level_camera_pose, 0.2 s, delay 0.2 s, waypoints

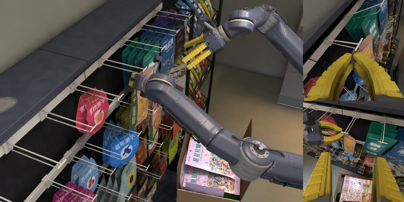R 126 659 1103, -78 62 7, 15 9 98, 110. L -59 726 1050, -35 43 83, 90 38 18, 0. Camera 2135, 0 62 78, 100 1 0
R531665526422562507515509598110 L485682512465543583590538518000

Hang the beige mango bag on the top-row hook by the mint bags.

R531665526422563507516509598110 L484682513465543583591538519000
